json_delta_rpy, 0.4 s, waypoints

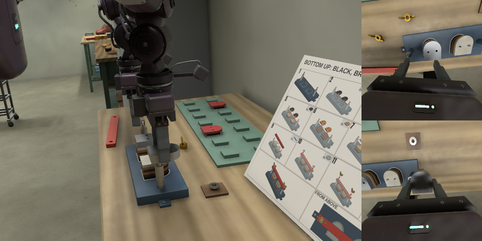R 378 -246 123, 0 0 -100, -8 -100 0, 53. L 378 4 119, 1 0 -100, -29 -96 0, 64. Base. Camera 236 -891 398, 26 91 -31, 95 -30 -7

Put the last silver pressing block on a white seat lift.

{"right": {"position": {"x": 1.7, "y": 72.8, "z": 0.0}, "rotation": {"roll": 0.0, "pitch": 0.0, "yaw": 0.1}, "grip": 0.40}, "left": {"position": {"x": -24.7, "y": 122.8, "z": 0.0}, "rotation": {"roll": 0.1, "pitch": 0.2, "yaw": -39.9}, "grip": 0.39}, "base": {"forward": 0.4, "left": -0.1, "turn_left": 0.0}}
